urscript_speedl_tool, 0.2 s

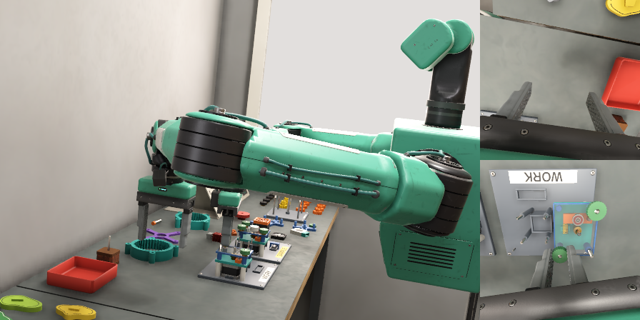R 10 409 1379, 0 100 1, -9 1 -100, 21. L -123 364 1191, -1 100 0, -97 -1 26, 80. Base. Camera 493, 2 15 99, 99 -10 0

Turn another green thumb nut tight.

speedl(in_tool([0.000, 0.000, 0.000, 0.00, 0.00, 2.15]), a=5) # right
rq_move(215) # right
speedl(in_tool([0.000, 0.000, 0.000, 0.00, 0.00, 0.00]), a=5) # left
rq_move(69) # left
set_base([0.000, 0.000, 0.00])
